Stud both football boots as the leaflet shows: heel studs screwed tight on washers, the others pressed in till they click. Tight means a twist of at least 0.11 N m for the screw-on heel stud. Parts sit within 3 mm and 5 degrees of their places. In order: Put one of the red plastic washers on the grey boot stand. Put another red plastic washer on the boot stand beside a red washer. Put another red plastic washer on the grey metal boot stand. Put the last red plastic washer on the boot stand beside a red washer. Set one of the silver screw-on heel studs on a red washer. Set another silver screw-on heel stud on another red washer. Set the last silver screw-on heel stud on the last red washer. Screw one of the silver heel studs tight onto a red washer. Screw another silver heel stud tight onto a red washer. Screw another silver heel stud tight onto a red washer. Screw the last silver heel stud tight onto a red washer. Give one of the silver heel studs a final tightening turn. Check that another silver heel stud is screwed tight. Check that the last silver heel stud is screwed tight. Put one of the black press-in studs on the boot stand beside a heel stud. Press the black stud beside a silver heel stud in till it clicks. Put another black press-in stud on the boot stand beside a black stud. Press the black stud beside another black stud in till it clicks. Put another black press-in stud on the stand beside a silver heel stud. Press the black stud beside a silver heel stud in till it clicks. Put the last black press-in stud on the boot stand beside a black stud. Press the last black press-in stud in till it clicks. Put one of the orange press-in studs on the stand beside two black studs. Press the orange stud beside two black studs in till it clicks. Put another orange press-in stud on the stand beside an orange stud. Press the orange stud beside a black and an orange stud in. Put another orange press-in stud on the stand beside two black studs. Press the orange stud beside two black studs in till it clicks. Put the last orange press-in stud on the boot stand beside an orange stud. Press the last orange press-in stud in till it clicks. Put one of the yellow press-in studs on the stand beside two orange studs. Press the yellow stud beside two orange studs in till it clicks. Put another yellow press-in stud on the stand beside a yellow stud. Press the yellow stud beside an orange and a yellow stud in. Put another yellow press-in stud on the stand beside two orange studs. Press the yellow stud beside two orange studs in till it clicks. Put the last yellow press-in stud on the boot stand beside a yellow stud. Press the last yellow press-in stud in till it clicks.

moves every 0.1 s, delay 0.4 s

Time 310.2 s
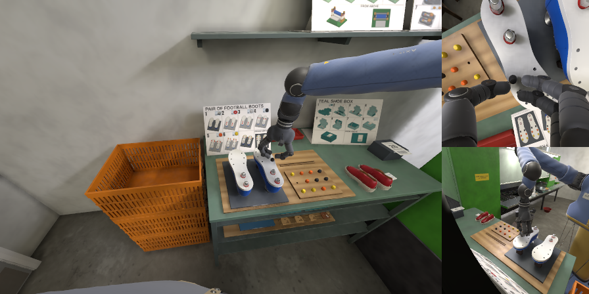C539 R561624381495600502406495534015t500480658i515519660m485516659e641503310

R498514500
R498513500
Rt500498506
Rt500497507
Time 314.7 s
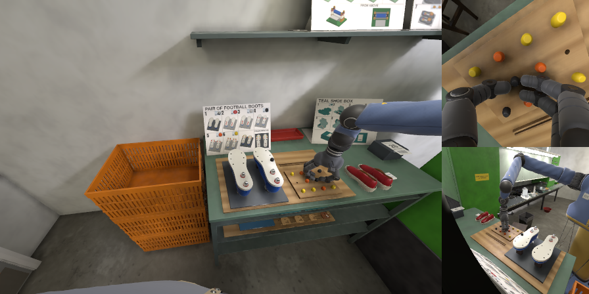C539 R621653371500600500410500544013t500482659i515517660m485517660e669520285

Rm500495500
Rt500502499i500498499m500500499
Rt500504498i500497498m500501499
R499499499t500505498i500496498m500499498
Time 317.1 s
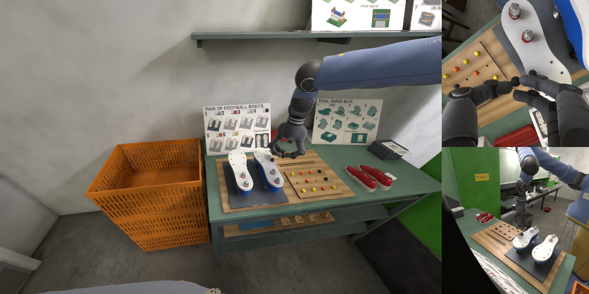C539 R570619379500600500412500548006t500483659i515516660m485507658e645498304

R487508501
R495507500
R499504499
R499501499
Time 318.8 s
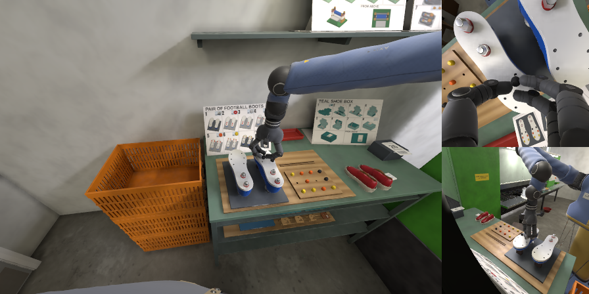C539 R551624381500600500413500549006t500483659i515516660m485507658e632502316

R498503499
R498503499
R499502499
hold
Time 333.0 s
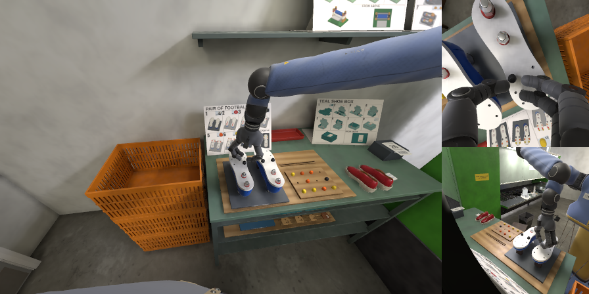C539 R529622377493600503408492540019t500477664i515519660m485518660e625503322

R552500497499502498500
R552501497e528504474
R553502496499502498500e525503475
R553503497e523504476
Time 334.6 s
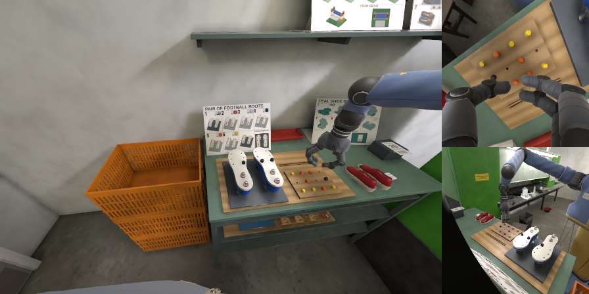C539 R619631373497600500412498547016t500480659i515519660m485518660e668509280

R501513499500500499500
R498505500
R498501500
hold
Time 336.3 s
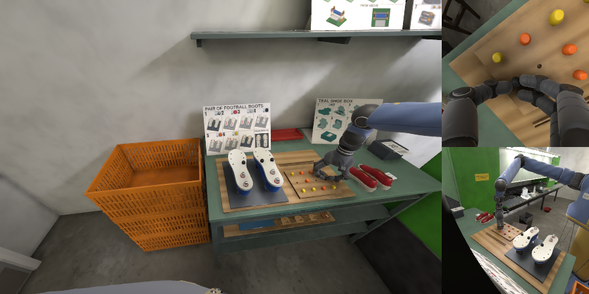C539 R634653373500600500412500548010t500483659i515516661m485514660e672522281

Rt500504498i500496499m500499499
Rt500505498i500495499m500497499
R499495499
R498489499i500495498e499494499
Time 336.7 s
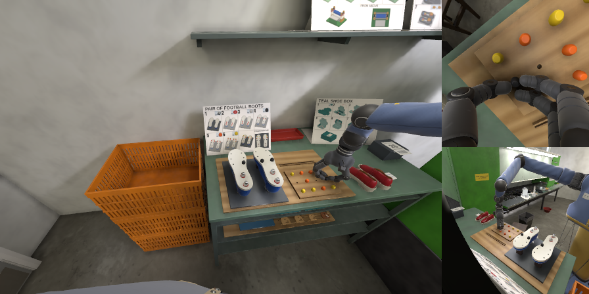C539 R634653373500600500412500548008t500482658i515517660m485509660e672522281

R497481500t500505498i500494498
R495473500m500499500
R486466500
R476460500e492480502
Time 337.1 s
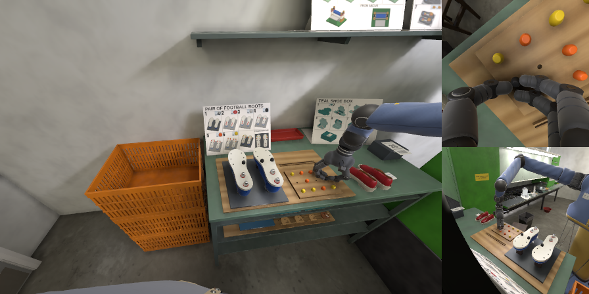C539 R635653372500600500412500548006t500483658i515516660m485508659e672522280

R466461501i500493497e488479508
R458466502e486483512
R452473502e484487517
R450479501e483489519
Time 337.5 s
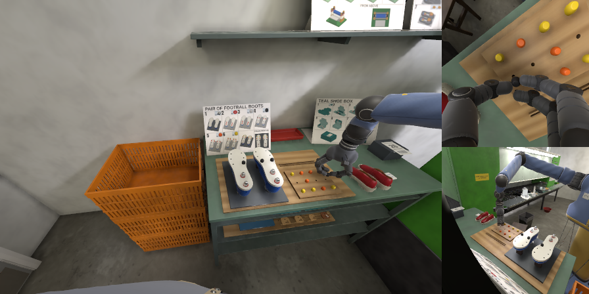C539 R632643373500600500412499548005t500484659i515516661m485507658e672516279

R448482502e482490521
R448485501e481493522
R447487501e480495523
R447490501e478495524
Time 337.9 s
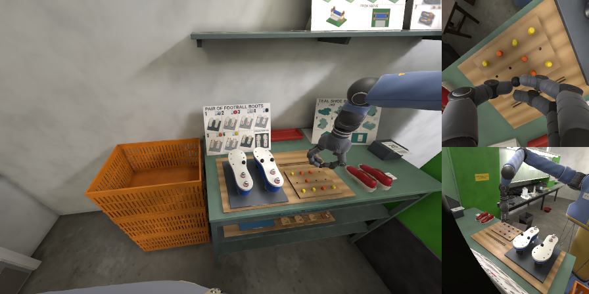C539 R616629373500600500412500548005t500484659i515516661m485507658e666507283

R446491502e477496525
R446492502e475497526
R446494501e474498526
R446494501e473499526
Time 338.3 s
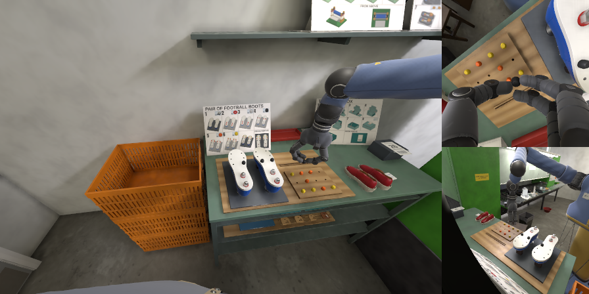C539 R594623374500600500412500548005t500484659i515516661m485507658e657503292

R446495501e472500526
R446496502e470500526
R446497502e468501526
R445497502e467502525
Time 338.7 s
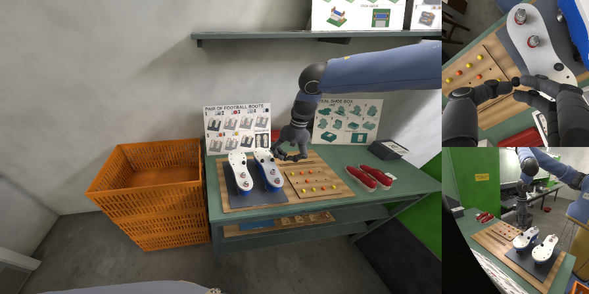C539 R571620375500600500412500548005t500484659i515516661m485507658e646500303

R446498501e465503525
R447499501e465503524
R452501501e467503521
R457503501
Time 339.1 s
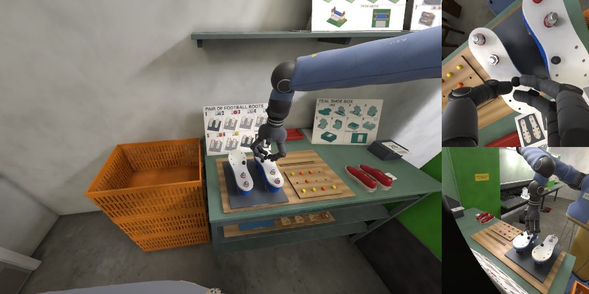C539 R549619375500600500413500548005t500484659i515516661m485507658e632499314

R466505500
R475507500
R487508500
R494507500
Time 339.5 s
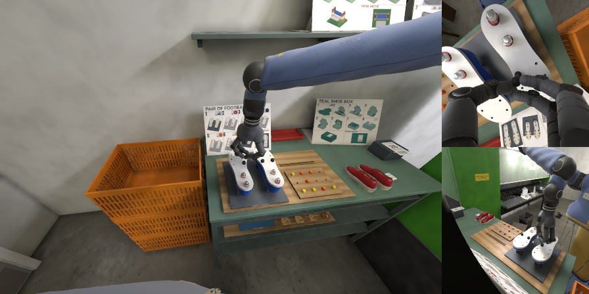C539 R527619376500600500412500548005t500484659i515516661m485507658e617498324

R498504499
R499501499
hold
hold
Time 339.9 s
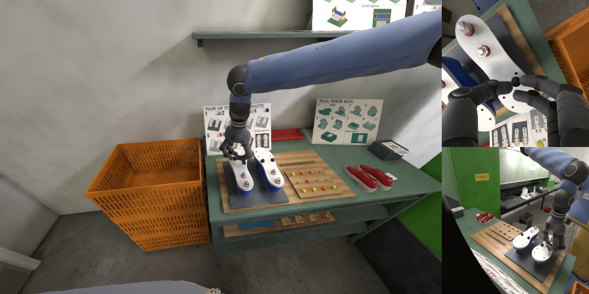C539 R517622376500600500412500548005t500484659i515516661m485507658e609501330

hold
hold
hold
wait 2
R498502498
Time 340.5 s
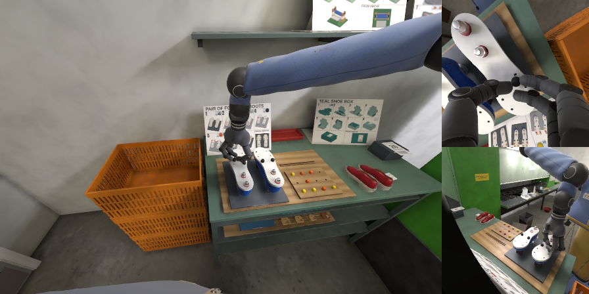C539 R516623376500600500412500548005t500484659i515516661m485507658e609502330

R498505496
R498506496
R498504498
R499503499
R499503499
R499503499
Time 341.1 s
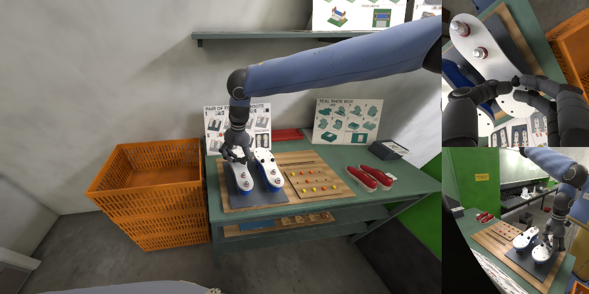C539 R516625375500600500412500548005t500484659i515516661m485507658e609503330

R499503499
R499502499
hold
hold
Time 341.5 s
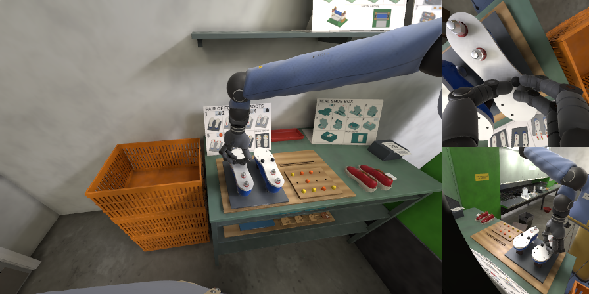C539 R516627375500600500412500548005t500484659i515516661m485507658e609504331

hold
R499500500t500504498m500499500
R499501500t500502499i500497499
Rt500499500i500501500m500501500
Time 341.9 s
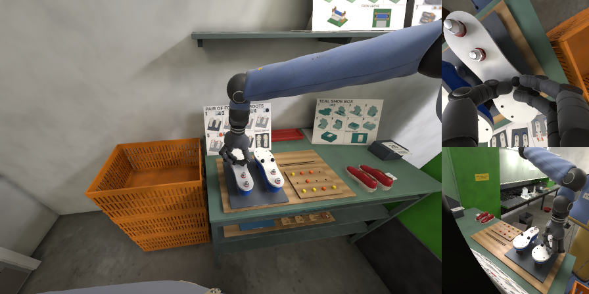C539 R516628375499600500412500548005t500484659i515517661m485507658e609505331

R499498499t500498500i500502500m500503500
R498494499t500496500i500503500m500504500
R498490499501500501500t500495500i500504500m500505500
R495488500502500503500t500497500i500503500m500508501e507496495
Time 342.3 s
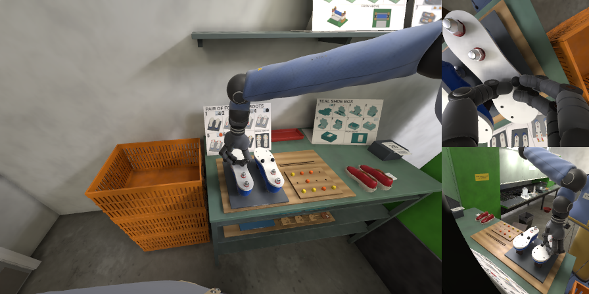C539 R516628375500600500412500548005t500484659i515517661m485506658e609505331

R492489500502500504500t500499500i500500499m500508501
R487493500502500504500i500498499m500507501
R485498501502500504500
R490504501
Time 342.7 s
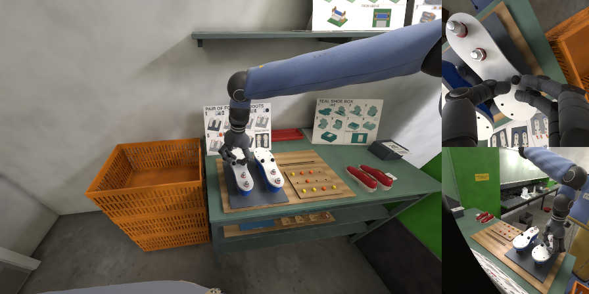C539 R516625375498600501413498548013t500480659i515520661m485510658e610505330

R496510500501500501500
R499512499
R498514499
R497513500
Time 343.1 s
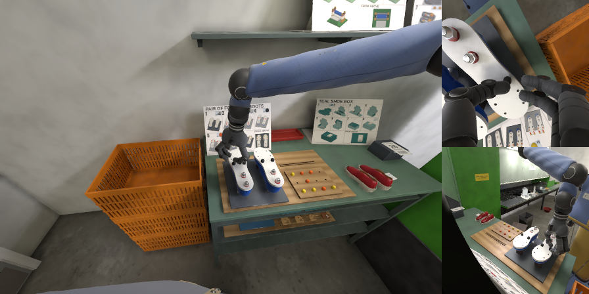C539 R511624376493600503413492548017t500479659i515519660m485518660e612505330

Rt500498506
Rt500497507
Rt500497508
R496509501t500496509
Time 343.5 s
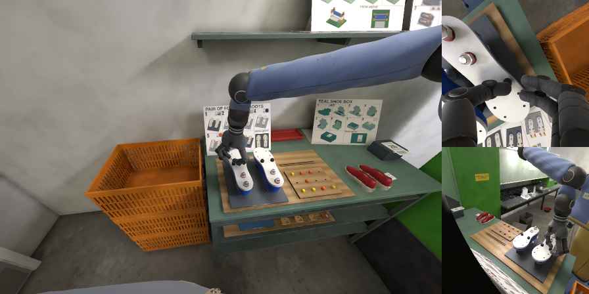C539 R511626376493600504413492548014t500482653i515519660m485518660e612507332

R496504501t500496510
R499498501t500496510e506499497
R512493501t500496509e515495490
R528489501
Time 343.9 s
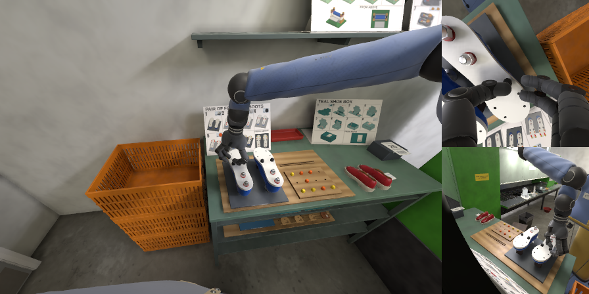C539 R511626376493600504413492549015t500482654i515519660m485518660e611507332

R542489501500500500500
R550491501t500500498
R552495501499500499500t500502495e535497478
R552497501t500502494e532496477
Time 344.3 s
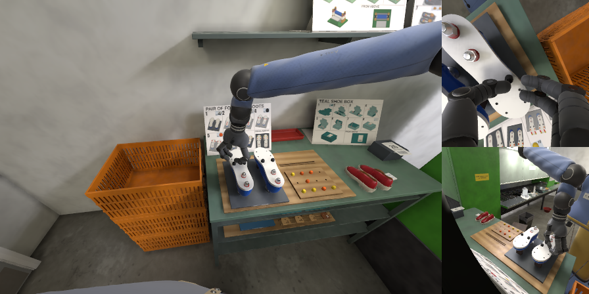C539 R515623376493600504413492548017t500479663i515519660m485518660e613504329

R550499502499500498500t500502496
R551500503
R552500503499500498500
R552501502e525501479
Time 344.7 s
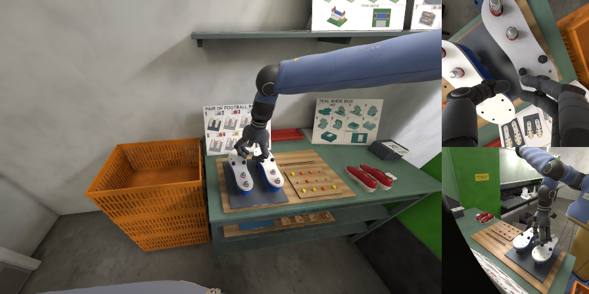C539 R536621377493600503413493548017t500479661i515519660m485518660e627503320

R551503502500500498500e522501480
R551504503500500498500e521503481
R550507502499500498500e521507482
R550510502499501498500e519508484
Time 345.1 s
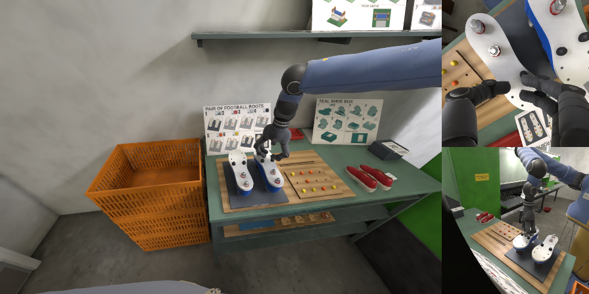C539 R559621379495600502413495548016t500480659i515519660m485518660e641503310

R549514502e518511486
R547518502500500498500e517513488
R543525502e514518493
R537531502500500498500e512520496
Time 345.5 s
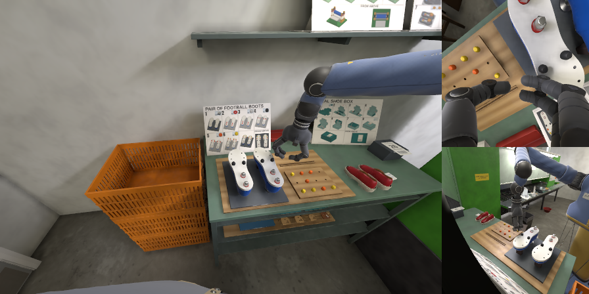C539 R581624380497600501413496548016t500480659i515519660m485518660e650504301

R525534501500500498500e507521502
R514532500500500498500e504520505
R506523500e502515505
R501513499
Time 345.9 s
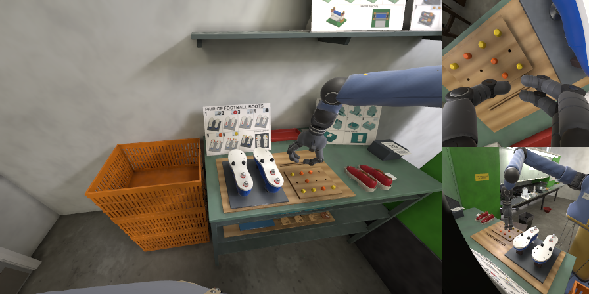C539 R601634381498600500413498549016t500480659i515519660m485518660e658509295

R498505499
R498501499
hold
R499499500
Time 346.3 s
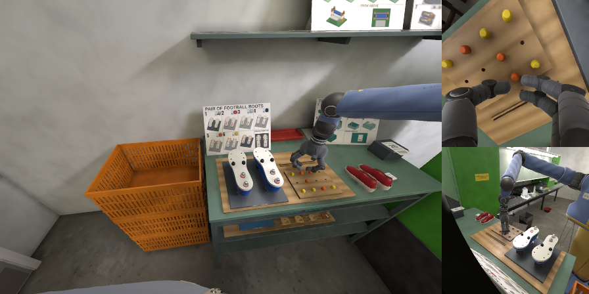C539 R607646382500600499413500549016t500480659i515519660m485518660e660516296

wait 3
R499507499
R500516500
R500515500
R499507500t500504500i500495500m500496501
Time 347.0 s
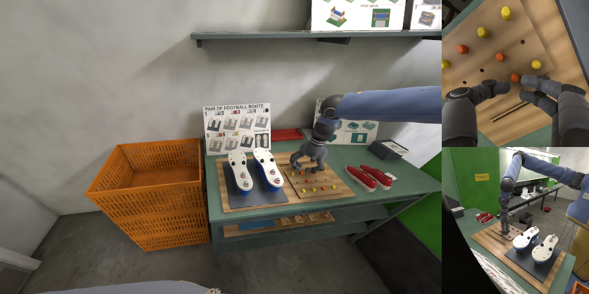C539 R607648382500600500413500549016t500480659i515519660m485518660e660517297

R498502499t500505500
R498501498i500495500m500495500
R499500499t500499500i500499500m500495500
Rm500494500
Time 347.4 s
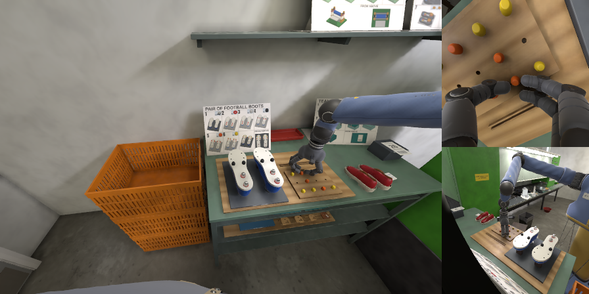C539 R607653382500600500413500549016t500480659i515519660m485518660e660521298

Ri500500499m500495500
Rm500495500
Rt500502499i500498499m500500499
Rt500504498i500496499
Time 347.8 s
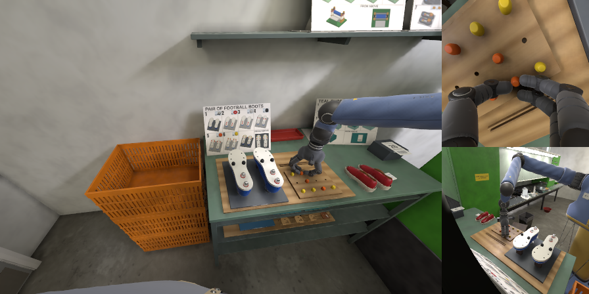C539 R607654382500600500413500549009t500483659i515516661m485513660e660521298

Rt500505497i500495498m500500498
R499495499t500505498m500498499
R498490499
R498482500
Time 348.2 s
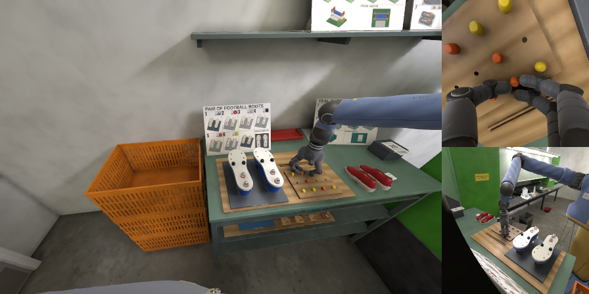C539 R607654382500600500413500549008t500482658i515516660m485508660e660521298

R497474500500499500500t500505498i500494499e497486497
R493463501i500494498m500499500e494480498
R486456502500498500500e492477499
R477455506500497500500e487477504
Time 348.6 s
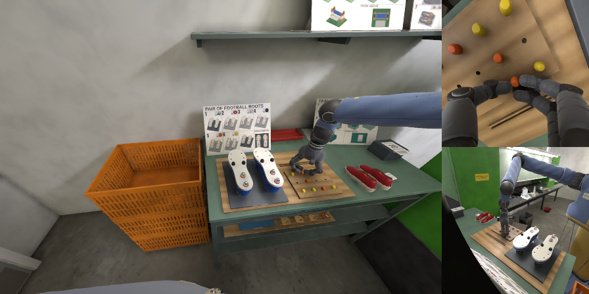C539 R607652382500600500413500549006t500483658i515516660m485507659e660521298

R468460507499497500500e481479511
R460468509499497500500
R455475511
R452483511500498500500
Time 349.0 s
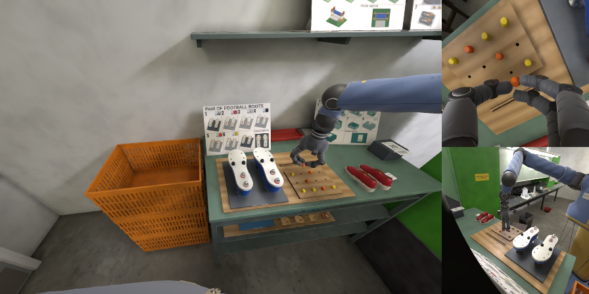C539 R603636383500600501412499547005t500483659i515516661m485507658e659512296

R451488512500497500500e470494526
R454493510500497500500e471496525
R459497509500498500500e475500522
R467500507e480503518
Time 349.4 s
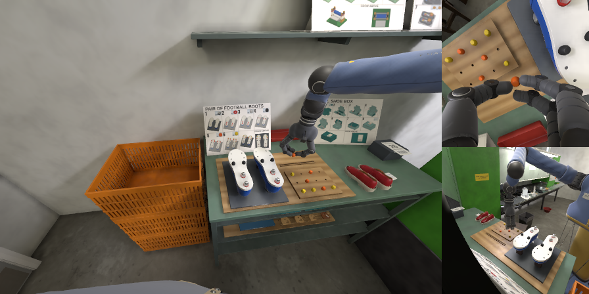C539 R587623387500600500410500543005t500483659i515516661m485506658e650504302

R475501505500499500500
R485502503
R493504501
hold
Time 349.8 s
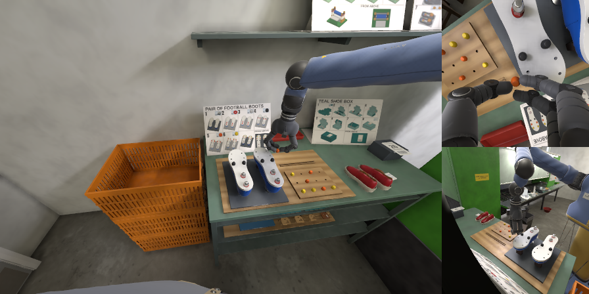C539 R569621391500600500408500540005t500483659i515516661m485506658e638501311

R499500499
hold
hold
hold
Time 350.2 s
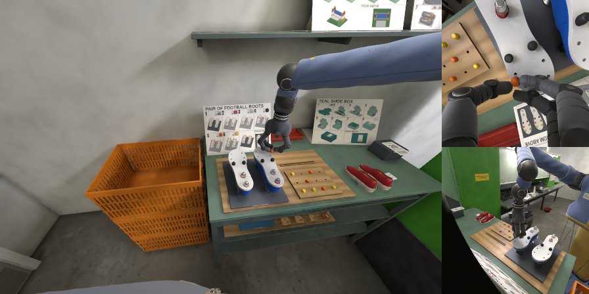C539 R563623392500600500408500540005t500483659i515516661m485506658e633502316

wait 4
R498502498
R497505496
R498505496
R498504497
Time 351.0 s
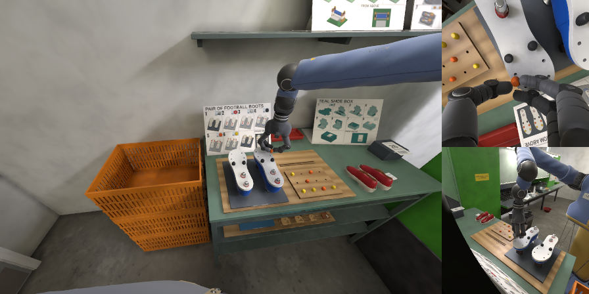C539 R563623392500600500408500540005t500483659i515516661m485506658e633503316

R498503498
R499503499
R499503499
R499504499
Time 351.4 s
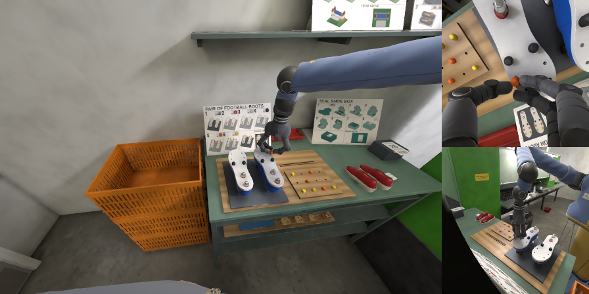C539 R563625391500600500408500540005t500483659i515516661m485506658e634504316

hold
hold
hold
R498499499t500503499i500496499
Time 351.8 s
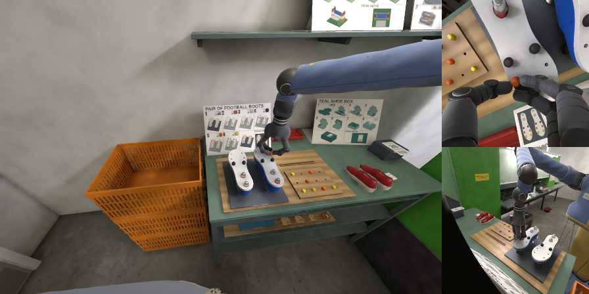C539 R563627391500600500408500540005t500483659i515516661m485506658e634505316

R498500500t500501500i500499500
R499500500t500498500i500502500m500502500
R499498499t500497500i500503500m500503500
R499494499501500501500t500495500i500505500m500505500
R498489499501500502500
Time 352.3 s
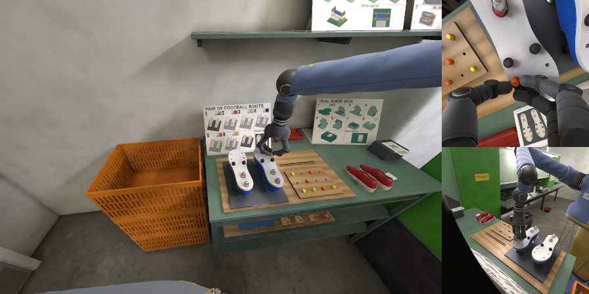C539 R563628391500600500408500540005t500483659i515516661m485506658e634505316

R495488499501500503500t500499500i500500499m500508501
R492489499502500504500t500501499m500507501
R488493499502500504500m500506501
R487498500502500504500
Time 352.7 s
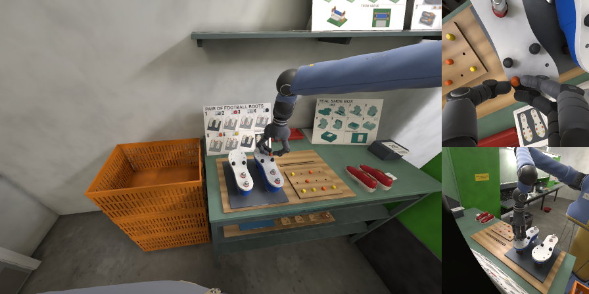C539 R563627391500600500408499540011t500481659i515519661m485509658e635505316

R490505500e502506501
R496509499
R498511499m500501500
R498513499t500499502
